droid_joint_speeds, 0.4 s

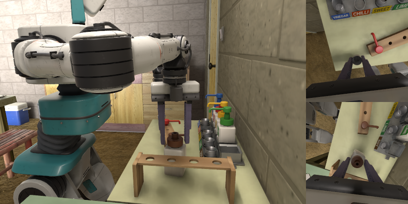R joints 89 45 -86 118 91 -93 -24, 389 -164 106, 0 0 -100, 99 12 0, 58. L joints 87 62 -95 132 -96 85 -114, 331 228 55, 0 0 -100, -9 -100 0, 35. Torso joints 326. Base. Camera 384 -769 359, -9 97 -23, 100 8 -3

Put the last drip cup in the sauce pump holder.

[0.00, 0.00, 0.00, 0.01, 0.00, 0.00, -0.02, 0.55, 0.02, -0.48, 0.10, -0.74, 0.11, 0.06, -0.27, 0.77, 0.000, 0.000, 0.000, 0.000]
